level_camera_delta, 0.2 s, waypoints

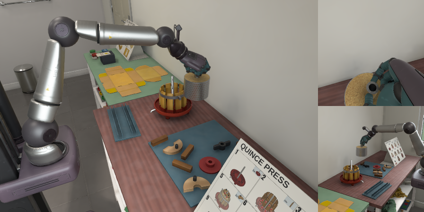R 147 426 932, 13 91 40, 95 0 -30, 11, tips 17 28 108, 17 63 109, 6 45 63, -10 43 56, -22 42 51. Base. Camera 736, -3 53 85, 100 5 0

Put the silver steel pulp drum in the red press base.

R470477555500500500489t502520487i505480485m500500500r500500500l500500500 B500500500
